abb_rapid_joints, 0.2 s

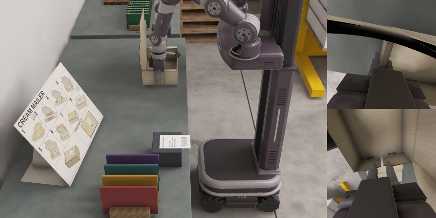R joints -5 28 28 102 0 23 -83, 422 -161 78, 0 0 -100, 100 -4 0, 27. L joints -17 52 0 110 -12 18 28, 430 89 30, 1 7 -100, -2 -100 -7, 14. Torso joints 713. Base. Camera 357 1808 1103, 3 -81 -58, -100 -1 -3
T_ROB_R: MoveAbsJ [-4.6,27.8,27.8,101.6,-0.3,22.6,-83.0], vmax, fine, tool0;
T_ROB_R: g_MoveTo 27.1;
T_ROB_L: MoveAbsJ [-17.3,52.3,0.4,110.2,-12.2,18.4,27.6], vmax, fine, tool0;
T_ROB_L: g_MoveTo 13.8;
Set_torso [713.0];
Set_base [0.0,0.0,0.0];

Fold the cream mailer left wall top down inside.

T_ROB_R: MoveAbsJ [-4.6,28.8,28.2,101.2,0.3,22.0,-83.4], vmax, fine, tool0;
T_ROB_R: g_MoveTo 30.0;
T_ROB_L: MoveAbsJ [-17.6,52.4,0.4,109.8,-14.5,19.3,30.2], vmax, fine, tool0;
T_ROB_L: g_MoveTo 0.0;
Set_base [0.0,0.1,0.0];
